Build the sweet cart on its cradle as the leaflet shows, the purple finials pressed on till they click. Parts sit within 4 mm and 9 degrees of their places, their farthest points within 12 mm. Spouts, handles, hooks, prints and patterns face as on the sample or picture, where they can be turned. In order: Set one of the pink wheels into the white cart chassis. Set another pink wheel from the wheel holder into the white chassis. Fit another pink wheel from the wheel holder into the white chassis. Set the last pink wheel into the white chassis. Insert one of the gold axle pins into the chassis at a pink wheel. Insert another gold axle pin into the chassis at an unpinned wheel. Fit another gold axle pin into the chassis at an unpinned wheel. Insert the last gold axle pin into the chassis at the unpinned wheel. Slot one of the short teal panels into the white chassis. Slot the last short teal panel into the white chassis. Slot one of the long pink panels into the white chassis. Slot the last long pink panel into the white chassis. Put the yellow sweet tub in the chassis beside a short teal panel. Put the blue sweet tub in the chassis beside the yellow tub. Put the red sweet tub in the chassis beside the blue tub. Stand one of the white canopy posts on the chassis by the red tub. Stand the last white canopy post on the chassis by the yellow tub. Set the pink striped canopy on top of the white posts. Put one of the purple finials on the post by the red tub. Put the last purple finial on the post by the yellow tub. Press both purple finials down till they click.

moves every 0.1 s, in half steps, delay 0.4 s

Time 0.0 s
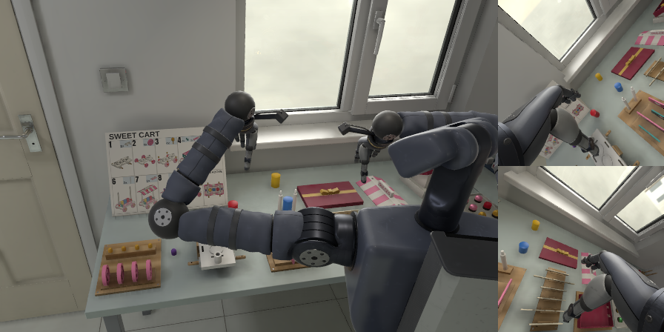C531 R592644490500600500513500599096t515488623i521606624m504606625r487607622l472604602e670598463 L507632486500600500487500401096t515512623i521394624m504394625r487393622l472396602e461636419

hold
B497500498
B490500495
B480500489
B470500483
B460501477
B452501473
R502498496 L502498498 B445502470
B439502468
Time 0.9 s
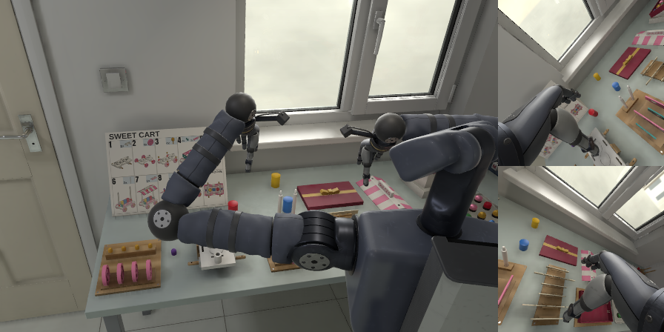C531 R594644485500600500515500599096t515488623i521606624m504606625r487607622l472604602e671598457 L509632483500600499485499401096t515512623i521394624m504394625r487393622l472396602e461636417

B435502466
B433502465
B432502463
B432502463
B434502464
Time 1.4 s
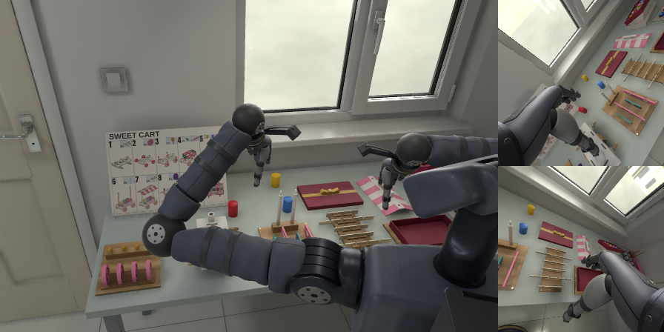C531 R600644456500600500525500597096t515488623i521606624m504606625r487607622l472604602e674598423 L516632463500600500474500403096t515512623i521394624m504394625r487393622l472396602e461635404

B438502466
B443502470
B449502473
B457501478
L500502502 B466501483
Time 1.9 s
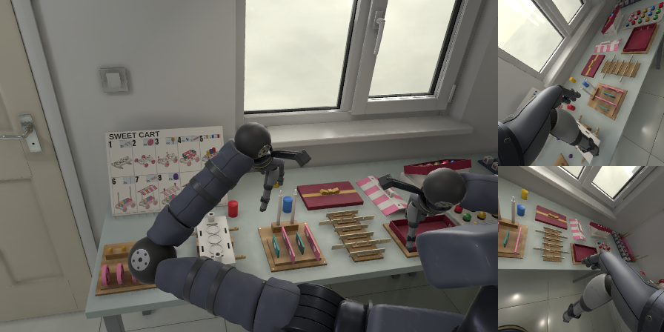C531 R604644419500600500538500592096t515488623i521606624m504606625r487607622l472604602e672598376 L521632437500600500461500408096t515512623i521394624m504394625r487393622l472396602e458635387

R500502504 B475501488
L500502504 B485501492
B495500499
B502500506
B506500515
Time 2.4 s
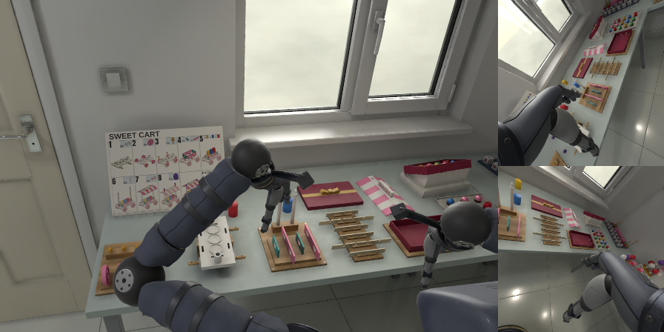C531 R603644394500600500547500588096t515488623i521606624m504606625r487607622l472604602e667598343 L522632420500600500453500412096t515512623i521394624m504394625r487393622l472396602e455635375

B509501525
R498500500 B513501534
B516501542
R498500502 L498500502 B518501550
B520501558
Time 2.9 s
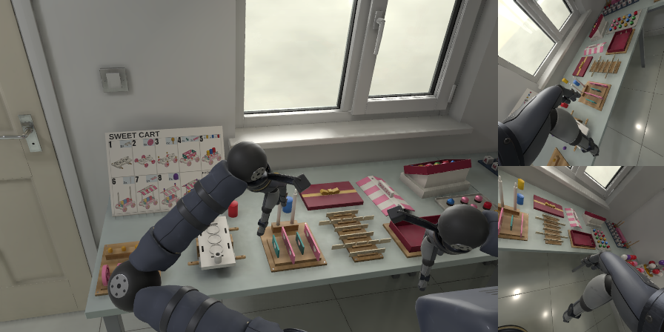C531 R600644395500600500544500590096t515488623i521606624m504606625r487607622l472604602e665598341 L518632419500600500455500411096t515512623i521394624m504394625r487393622l472396602e453636371

L498500498 B522502564
R498500500 B525502570
B526502573
B527502576
R500500500 L500500500 B528502579
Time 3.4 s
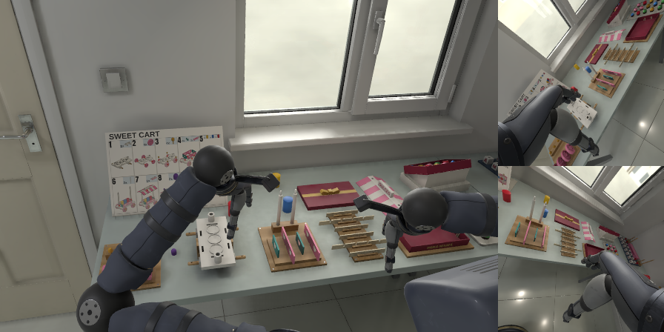C531 R583644408500600500527500596096t515488623i521606624m504606625r487607622l472604602e657598366 L498632416500600500473500404096t515512623i521394624m504394625r487393622l472396602e444636359

B528502580
B528503580
B527503579
B527502575
B525502569
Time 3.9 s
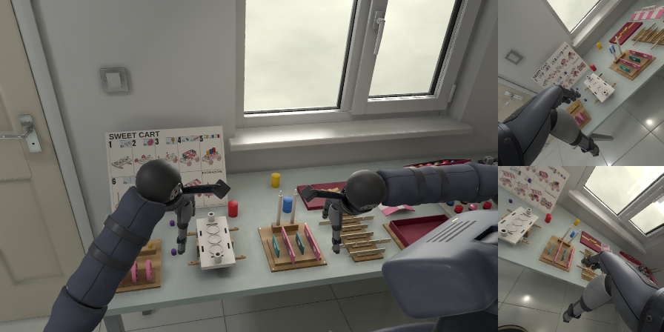C531 R553644421500600500498500600096t515488623i521606624m504606625r487607622l472604602e637598402 L469632405500600500502500400096t515512623i521394624m504394625r487393622l472396602e434636335

B523502566
B521502562
B519502554
B516502546
B513501538
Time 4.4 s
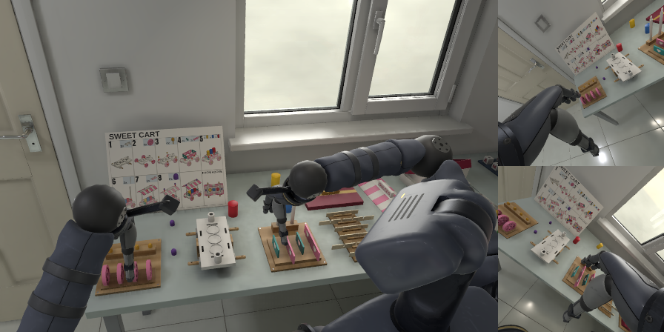C531 R520644426500600500470500595096t515488623i521606624m504606625r487607622l472604602e606598431 L445632386500600500530500405096t515512623i521394624m504394625r487393622l472396602e431637308

R504498500 L504498502 B510501530
R504498500 B507501521
B503501512
L502500502
R504500500
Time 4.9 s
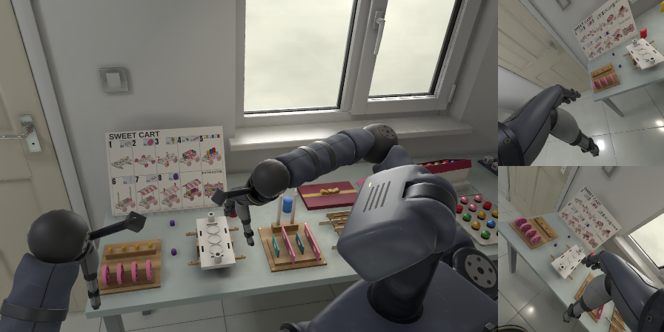C531 R500644423500600500453500588096t515488623i521606624m504606625r487607622l472604602e581598445 L433632371500600500547500412096t515512623i521394624m504394625r487393622l472396602e433637291

R502500500
hold
hold
hold
hold
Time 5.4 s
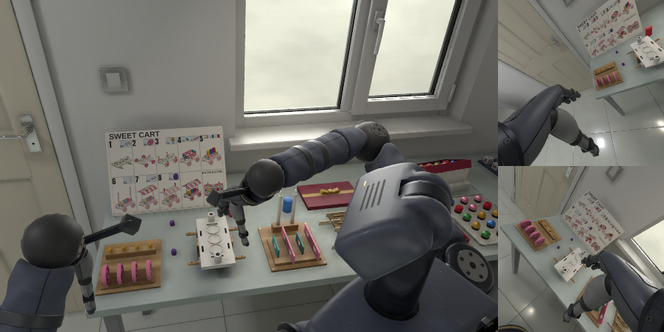C531 R498644423500600500451500587096t515488623i521606624m504606625r487607622l472604602e577598447 L432632369500600500549500413096t515512623i521394624m504394625r487393622l472396602e434636288

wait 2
B500500500
Li499500500m500508500r500503501
Li497500500m500530494r500525500l501510505
Li495500500m501553474r501555484l504540505
Li495500500m502552453r502560458l507562484
Lm502532456r502540446l506553457
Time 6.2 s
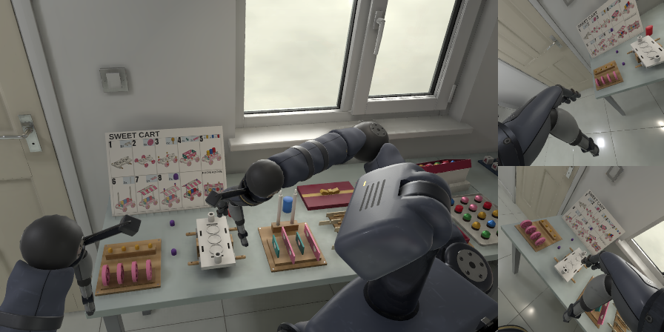C531 R497644423500600500451500587096t515488623i521606624m504606625r487607622l472604602e576598447 L432632369500600500549500413096t515512623i521394624m504394625r487393622l472396602e435636287

Ll503526455
Lm501501492l500503472
Lm500500498r501500495l500500493
Ll501500498
Ll501500498
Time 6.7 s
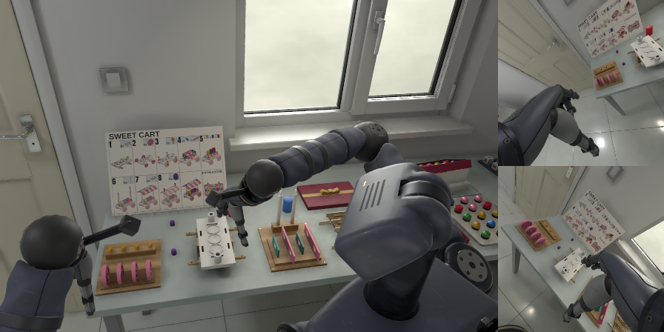C531 R497644423500600500451500587096t515488623i521606624m504606625r487607622l472604602e576598447 L432632369500600500549500413072t515512623i516395624m506455583r489459584l478457589e435636287

L500500500
L496502504500500498500
L490506507502502494500l500500499
L483510511505504490500
L479516515505504486500e495524510
L475520520507504484500e495528512
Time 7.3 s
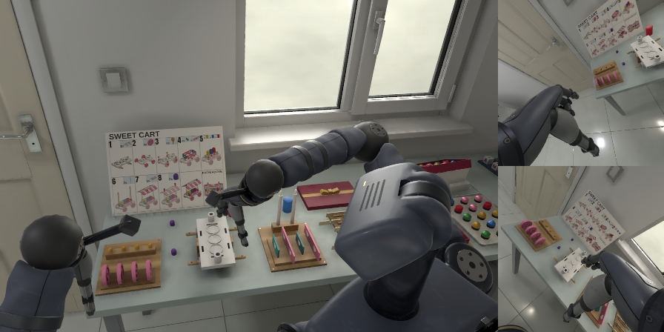C531 R497644423500600500451500587096t515488623i521606624m504606625r487607622l472604602e576598447 L432632369500600500549500413072t515512623i515395624m506456575r491460566l479461561e435636287

L468524528509506485500e495530514
L464532534509506483500e493532524
L463536540509508481500e492534526
L463542546509508479500e492532530
L463550554511508479500e492536538
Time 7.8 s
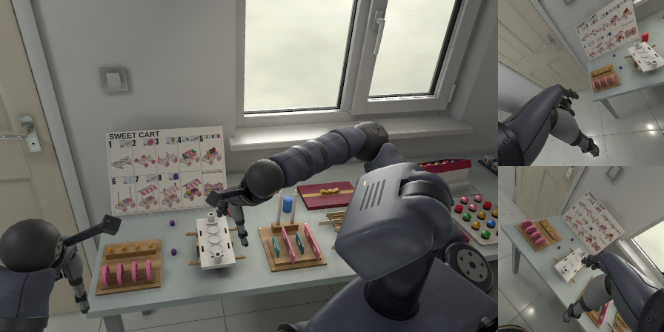C531 R497644423500600500451500587096t515488623i521606624m504606625r487607622l472604602e576598447 L427635372510599504547499412072t515512623i515395624m506456575r491460566l479461560e434640289

L464556564511510481500e491538544
L466560570509510483500e491532548
L471562574509510487500e491526554
L477564579507508488500e490520558
L481564581504508492500e492516560
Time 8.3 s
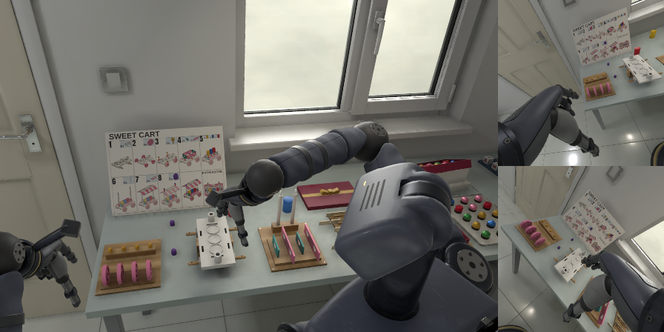C531 R497644423500600500451500587096t515488623i521606624m504606625r487607622l472604602e576598447 L418646384529595511540498408072t515512623i515395624m506456575r491460566l479461560e432648296

L485564583504508494500e492508560
L487562581504508498500e494502560
L489558575502508502500e496498558
L491554572500508506500e496490558
L492548566497506510500e498490556
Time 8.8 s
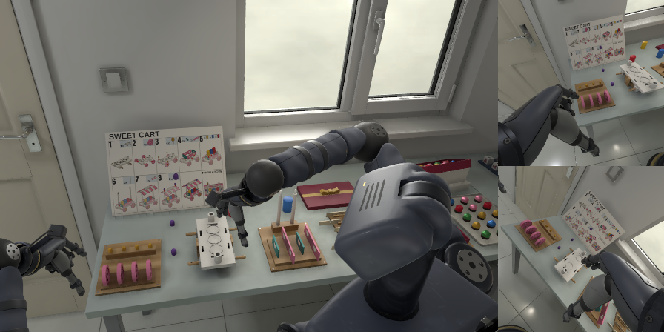C531 R497644423500600500451500587096t515488623i521606624m504606625r487607622l472604602e576598447 L411663404543589513530499405072t515512623i515395624m506456575r491460566l479461560e429655312

L490540558497504512500e501490550
L489534549499504512500e499484546
L487526541499504512500e499480540
L488518535497502514500e502482534
L488514527497502512500e502486528
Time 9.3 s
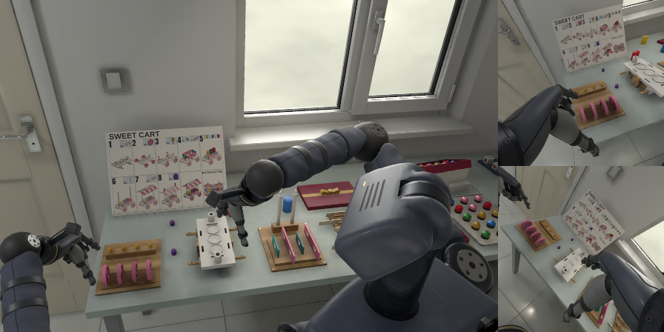C531 R497644423500600500451500587096t515488623i521606624m504606625r487607622l472604602e576598447 L408678425542590510523500403072t515512623i515395624m506456575r491460566l479461560e428654329

L491510519497502510500e503490522
L491506513499502508500e501490514
L496504508
L498502504500500502500
hold
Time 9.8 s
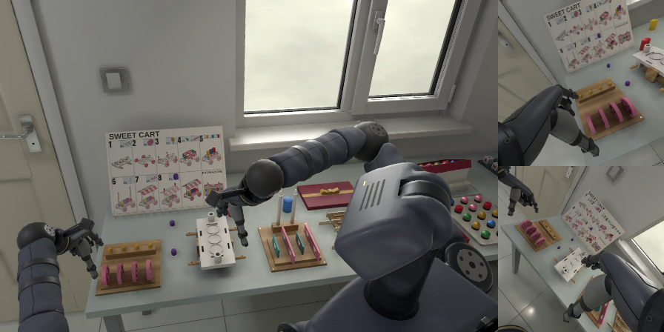C531 R497644423500600500451500587096t515488623i521606624m504606625r487607622l472604602e576598447 L404685435533594506519500402072t515512623i515395624m506456575r491460566l479461560e429650339

L500498500
hold
hold
hold
hold
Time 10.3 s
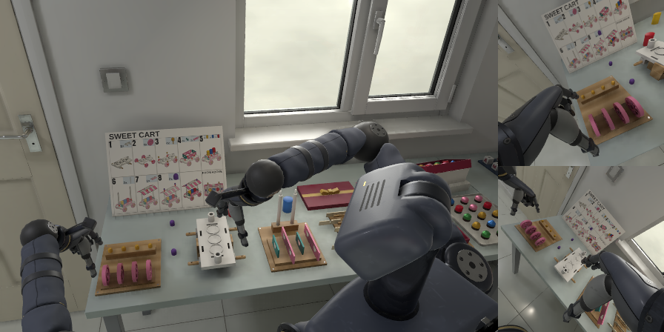C531 R497644423500600500451500587096t515488623i521606624m504606625r487607622l472604602e576598447 L403686438529596505518500402072t515512623i515395624m506456575r491460566l479461560e429648342

R517496519500498500500 L498508500t500495502i500510502
R533494542500496500500 L496518498t500488502i500517502
R550492565500494500500 L498526500t500489501
R559490576500492500500 L500530502t500488500i500504500
R563488582500492500500 L504532500t500497500i500499500
R565486584500492500500e599518520 L506530500t500489501i500513500m500500498r500499499l500500499
R565486582500492500500 L506526500t500497500i500502500m500500499r499500500l501500500
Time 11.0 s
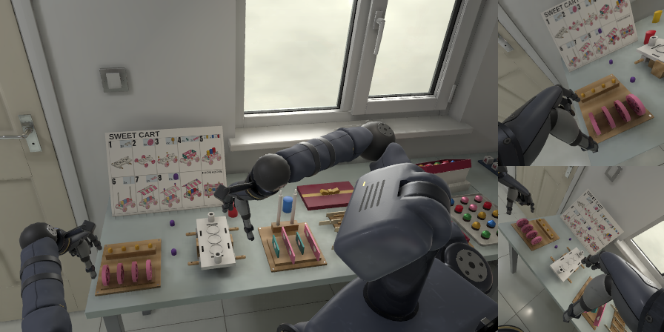C531 R502643428500600500449500586096t515488623i521606624m504606625r487607622l472604602e581599450 L402689437529596505518500402058t515504625i515407626m506456575r491460566l479461560e429649342

R565486582500492500500 L506522500t500488500i500510500m500500499r500500499l500500499
R565488584500494500500 L506520500t500502499i500494499m500500501r500500501l500500501
R565488584500494500500 L506520500
R563488582500492500500 L506520500
R559488576500492500500e565518490 L506516502i500498500
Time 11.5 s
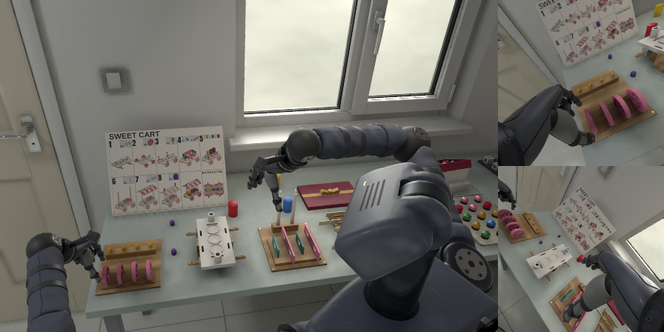C531 R519640451500600500442500582096t515488623i521606624m504606625r487607622l472604602e606605457 L403697437529596505518500402042t515493625i515416626m506456573r490460566l479461559e430653342

R546492559 L506516502
R532494540502498500500 L504514500
R515498519 L502508498
R504498506
L500500500
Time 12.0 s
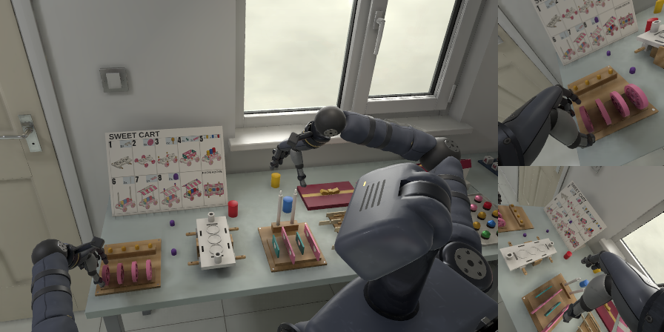C531 R536637473500600499437500578096t515488623i521606624m504606625r487607622l472604602e627612456 L405702438529596505518500402046t515495624i515411625m506456574r490460566l479461560e430655341

hold
Lt500496500i500505500
R500500498 L500498500500498500500t500495500
Lt500495500i500505500
Lt500496500i500505500
Lt500496500i500505500
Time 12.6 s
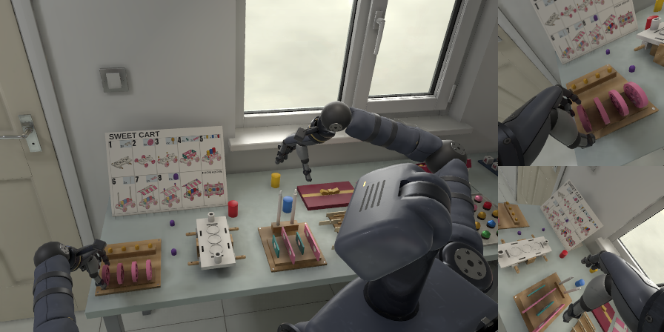C531 R538636476500600500437500577096t515488623i521606624m504606625r487607622l472604602e631614455 L405704438529596505518500402046t515495624i515412625m506456574r490460566l479461560e430656341

Lt500496500i500505500
Lt500501500i500501500
Lt500495500i500506500m500500499r500500499l500500499
L500498500t500488499i501512499m500500497r500500497l501500497
L500482500t501483498i502515498
L502462500m500500497r500500497
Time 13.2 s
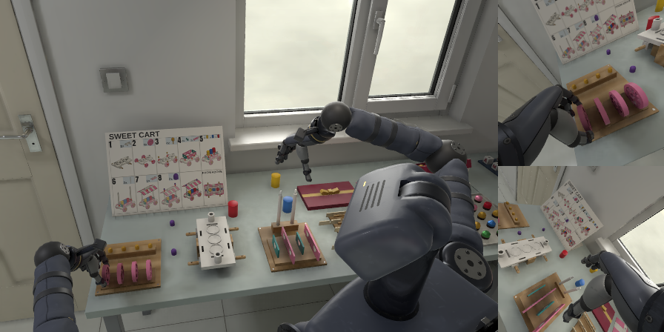C531 R538636476500600500437500577096t515488623i521606624m504606625r487607622l472604602e631614455 L405703438529596506519500402036t515489624i515420625m506456574r490460566l479461560e430656341

L506442504t501482498i501517497m500500497r500500497l501500497e494472498
L513432511500502500500t501483498m500500497e494464504
L530430530m500500497r500500497e499470518
L549442549m500500497r500500497l500500498
L566466566
L573490575m500500497r499499497l500500498
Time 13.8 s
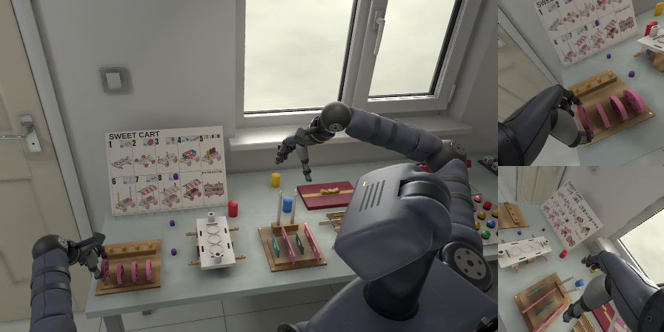C531 R538636476500600500437500577096t515488623i521606624m504606625r487607622l472604602e631613455 L406696438529596506519500402034t515488624i516421625m506456570r490460563l479461557e429653341

L577508577
L577520575m500500497l500499498
L575528575e528506558
L575530575m500499498r500499499l500499499
L574534573
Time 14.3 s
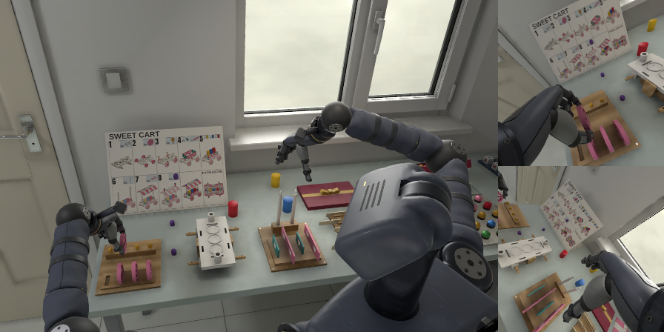C531 R538636476500600500437500577096t515488623i521606624m504606625r487607622l472604602e631613455 L419684452529596505518500402034t515488624i514421625m506456566r491460559l479461553e431648350

L572538567
L561542554r500499499l500499499
L548544537502500500500
L531542520
L518536507
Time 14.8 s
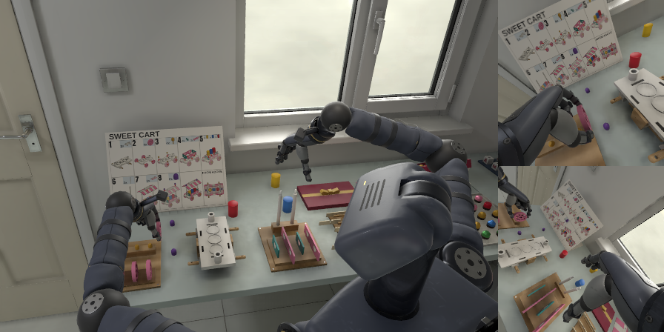C531 R538636476500600500437500577096t515488623i521606624m504606625r487607622l472604602e631613455 L440691472529596505518500402034t515488624i514421625m506455563r490459557l478460552e440651367

L510522501
hold
hold
hold
L506500500500500498500
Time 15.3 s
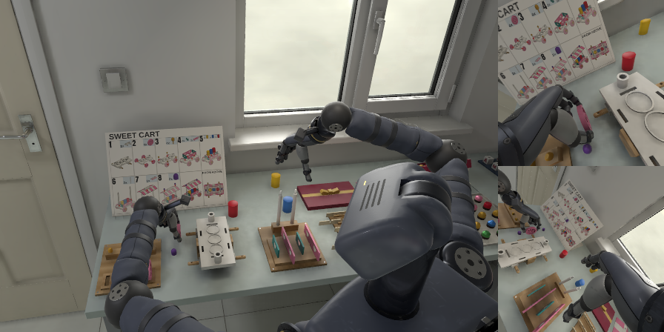C531 R538636476500600500437500577096t515488623i521606624m504606625r487607622l472604602e631613455 L451703481529596505518500402034t515488624i514421625m506455562r490458556l478459551e447656375

L514502501
L522502501500502498500
L522500503e500494500
L520498503
L518498503
L518500503
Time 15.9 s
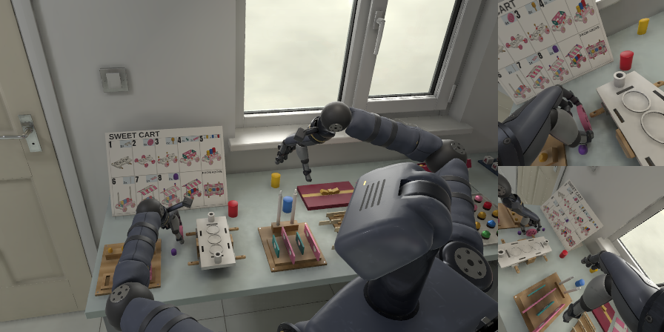C531 R538636476500600500437500577096t515488623i521606624m504606625r487607622l472604602e631613455 L453704482530595506518500402034t515488624i514421625m506455562r490458556l478459551e447657375

L518500503
L518498503
L516498503
L514500503
L512500503t500483498i503517498r500499500l500499500
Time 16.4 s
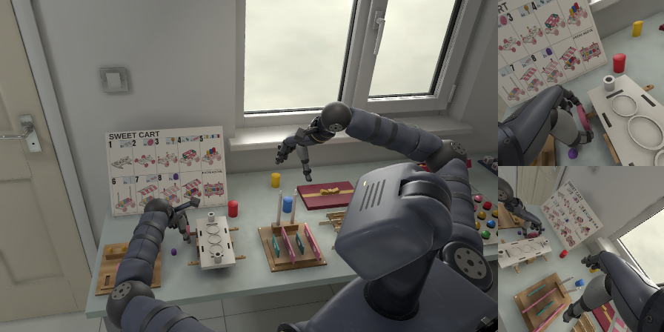C531 R538636476500600500437500577096t515488623i521606624m504606625r487607622l472604602e631613455 L459704482530595505518500402034t515488624i514421625m506455562r490458556l478459551e448656376

L508500502
hold
hold
hold
L500500498500498500500t500491499i500508499
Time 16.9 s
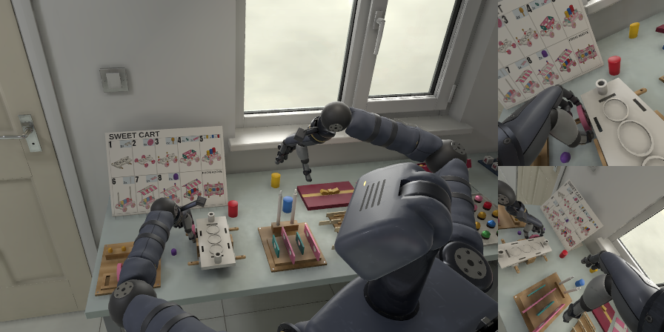C531 R538636476500600500437500577096t515488623i521606624m504606625r487607622l472604602e631613455 L463704483530595505518500402034t515488624i515421625m506455562r490458556l478459551e448656377

Lt501500500i499500500
Lt500502500i500499500
Lt500503500i500497500
Lt500503500i501497500
L500496500t500506500i500493500m500501503r500501502l500501501
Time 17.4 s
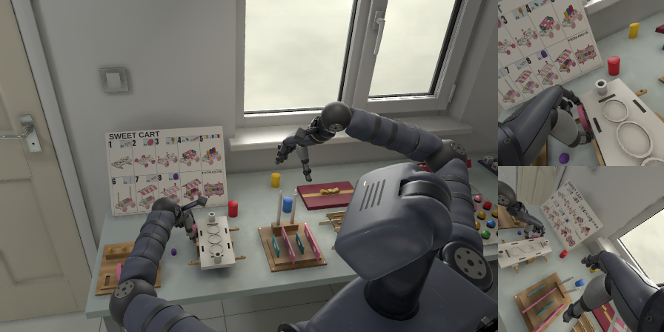C531 R538636476500600500437500577096t515488623i521606624m504606625r487607622l472604602e631613455 L463704483530595506518500402035t514488624i516421626m506455562r490457556l478458551e448656377

L494480500t501504500m500501507r500503503l501503503
L488462497m500502507r500501505l501502506
L479452489t501500500m500501507r500501503l501501504
L467450478m500500505r500500502l500500502
L448456461m500499504r500500504l500500502
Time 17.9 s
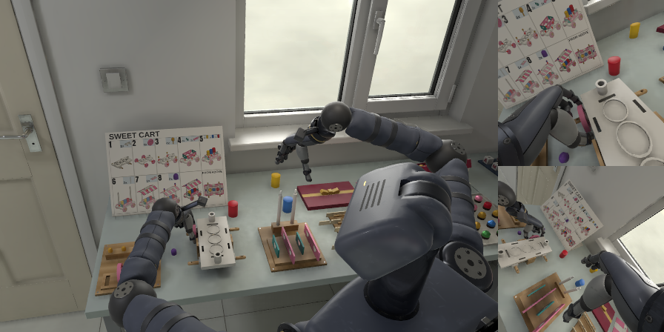C531 R538636476500600500437500577096t515488623i521606624m504606625r487607622l472604602e631613455 L463704483530595506518500402041t514492624i516416626m506455563r490457556l478458551e448656377

L433468444
L424482433i499500500e458492439
L420492431r500500502l500500502e460490433
L420500429500500502500e466500436
L422504429e472504436
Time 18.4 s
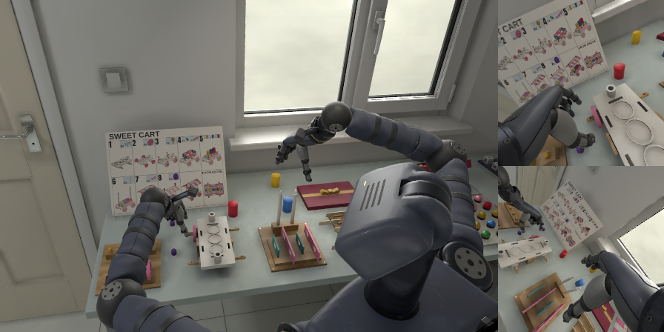C531 R538636476500600500437500577096t515488623i521606624m504606625r487607622l472604602e631613455 L456692479530595506518500402045t515494624i516412626m506457573r490459561l478460556e443652372

L422506429r500501501l501500501e476502438
L422508427e480502441
L424512429e483502445
L428516433
L443524444498500502500
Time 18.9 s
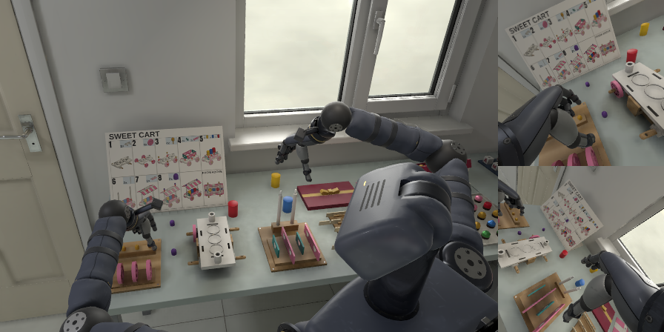C531 R538636476500600500437500577096t515488623i521606624m504606625r487607622l472604602e631613455 L434690460529595506519501402045t515494624i515412626m506456574r490459565l478460559e433651354

L462528462
L487532481
L502536494
L510536501
L510530503
